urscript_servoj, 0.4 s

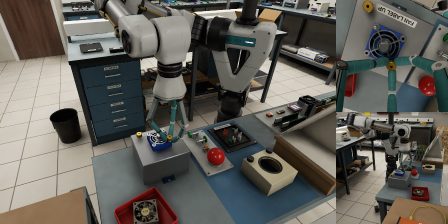R joints 125 31 -115 96 -66 79 101, 519 -59 122, 0 0 -100, -73 69 0, 12, tips 0 -12 199, 10 5 199, -12 7 199. Torso joints 275. Camera 924 178 531, -71 -42 -56, -51 86 0
servoj([2.1836, 0.5325, -2.0086, 1.6808, -1.1522, 1.3811, 1.7664])
rq_move(238)
set_thumb([0.000, -0.012, 0.199])
set_index([0.010, 0.005, 0.199])
set_middle([-0.012, 0.007, 0.199])
set_torso([0.275])

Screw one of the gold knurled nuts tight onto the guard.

servoj([2.2142, 0.5183, -2.0536, 1.6761, -1.1180, 1.3527, 2.1925])
rq_move(242)
set_thumb([0.000, 0.004, 0.193])
set_index([-0.013, -0.001, 0.190])
set_middle([0.007, -0.014, 0.188])
